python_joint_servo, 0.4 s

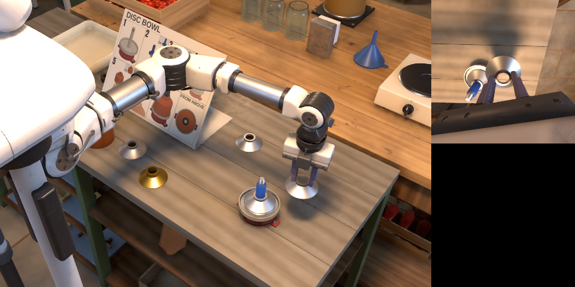R joints -4 90 90 87 91 90 83, 684 -361 144, 2 1 -100, 25 -97 0, 34. Torso joints 687. Base. Camera -151 -725 1087, 58 44 -68, 62 -79 1
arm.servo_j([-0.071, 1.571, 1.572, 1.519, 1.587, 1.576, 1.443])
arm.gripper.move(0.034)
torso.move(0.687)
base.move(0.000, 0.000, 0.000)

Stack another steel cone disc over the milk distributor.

arm.servo_j([-0.264, 1.624, 1.506, 1.818, 1.500, 1.637, 1.333])
arm.gripper.move(0.022)
